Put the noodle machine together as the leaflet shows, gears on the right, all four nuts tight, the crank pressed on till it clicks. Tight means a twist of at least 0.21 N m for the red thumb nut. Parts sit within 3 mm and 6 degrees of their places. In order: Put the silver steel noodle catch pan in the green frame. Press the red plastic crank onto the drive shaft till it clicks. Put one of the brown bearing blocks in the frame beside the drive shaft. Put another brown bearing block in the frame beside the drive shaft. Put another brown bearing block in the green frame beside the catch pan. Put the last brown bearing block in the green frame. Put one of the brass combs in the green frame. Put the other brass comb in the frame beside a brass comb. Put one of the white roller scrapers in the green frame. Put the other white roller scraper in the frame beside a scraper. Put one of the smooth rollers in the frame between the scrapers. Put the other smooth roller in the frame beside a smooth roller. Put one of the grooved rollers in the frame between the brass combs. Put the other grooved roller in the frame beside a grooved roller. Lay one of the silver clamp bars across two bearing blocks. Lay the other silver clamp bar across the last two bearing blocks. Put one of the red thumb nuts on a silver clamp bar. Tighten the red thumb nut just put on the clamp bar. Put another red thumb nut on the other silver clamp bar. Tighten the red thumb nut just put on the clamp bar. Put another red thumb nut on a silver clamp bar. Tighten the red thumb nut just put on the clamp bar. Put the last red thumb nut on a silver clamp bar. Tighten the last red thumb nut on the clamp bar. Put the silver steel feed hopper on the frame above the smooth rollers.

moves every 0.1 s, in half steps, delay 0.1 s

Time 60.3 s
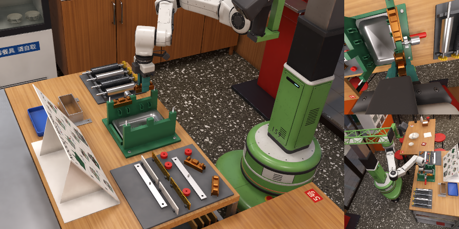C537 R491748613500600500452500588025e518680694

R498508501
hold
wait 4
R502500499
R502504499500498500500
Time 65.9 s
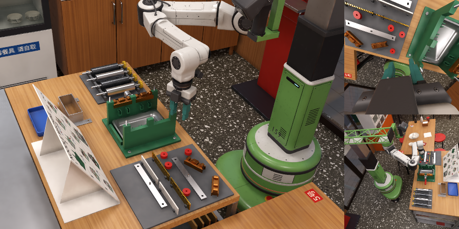C537 R525740563500600500416500555040e494678639

R574510399499470498500
R572514400497472499500e525512373
R572524400498472501500e533510375
R571534403498472501500e541516382
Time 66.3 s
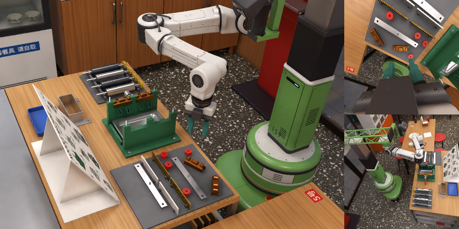C537 R543742538500600500406500533040e496681610

R564550411497474499500e546530398
R556566424499478498500e546540418
R539576444500484500500e539546444
R523574466498492501500e528542468
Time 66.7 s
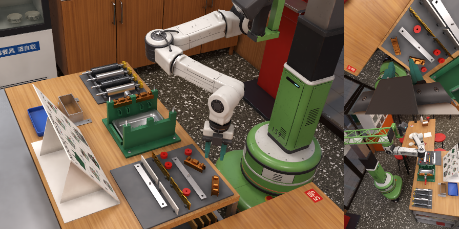C537 R557752520501600501401501515040e505686588

R509562486e515534490
R501546497e507526501
R498528501e502516504
R500516500
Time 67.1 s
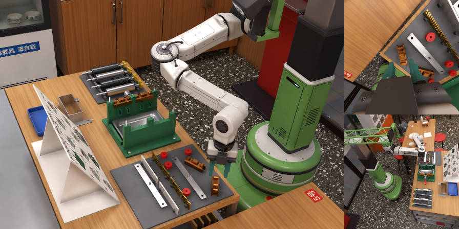C537 R560766515500600500401500511040e510694584

R500508500
hold
hold
R498502501500498500500
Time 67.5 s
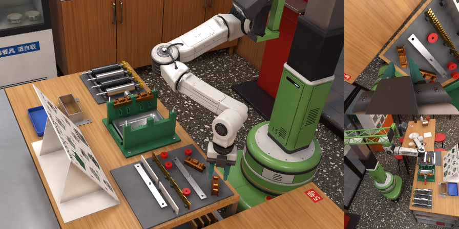C537 R560768515500600500401500512040e510695584

R498516501
R496534502
R498546501
R498550501
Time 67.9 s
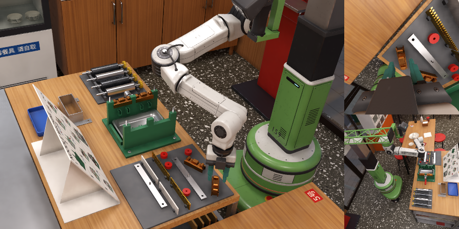C537 R560771515500600500401500511040e510697584

R501542502
R501530502e506512499
R500516500
hold
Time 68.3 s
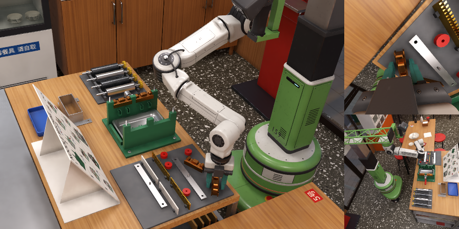C537 R560780515500600500401500511040e512702584

hold
hold
R500498500500500500460
hold
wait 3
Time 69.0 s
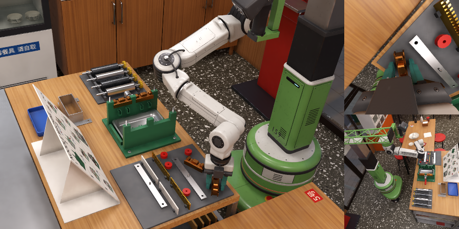C537 R559781515500600500401500511040e512702584

hold
hold
hold
R500490500
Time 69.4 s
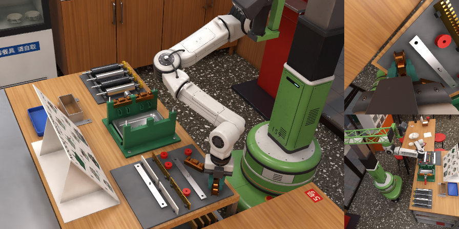C537 R559781515500600500401500511025e512702584

R500474500
R498446501
R499416503500502500500e484454499
R490396507500504500500e478440505
